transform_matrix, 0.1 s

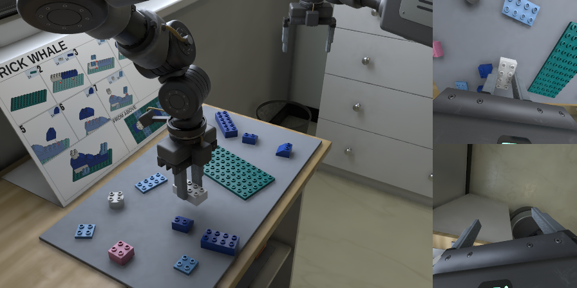R 619 -204 125, -1 0 -100, -59 -81 0, 110. L 349 359 64, 0 0 -100, 25 -97 0, 30. Base. Camera -246 713 637, 68 -47 -56, -57 -82 0
right matrix: 0.810 -0.586 -0.006 0.619 -0.586 -0.810 -0.001 -0.204 -0.004 0.004 -1.000 0.125; gripper: 0.110
left matrix: 0.969 0.249 -0.004 0.349 0.249 -0.969 -0.003 0.359 -0.004 0.002 -1.000 0.064; gripper: 0.030
base: 0.000 0.000 0.000

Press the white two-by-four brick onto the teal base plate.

right matrix: 0.810 -0.586 -0.005 0.619 -0.586 -0.810 -0.001 -0.204 -0.004 0.004 -1.000 0.125
left matrix: 0.976 0.216 -0.003 0.353 0.216 -0.976 -0.002 0.303 -0.003 0.001 -1.000 0.064; gripper: 0.020
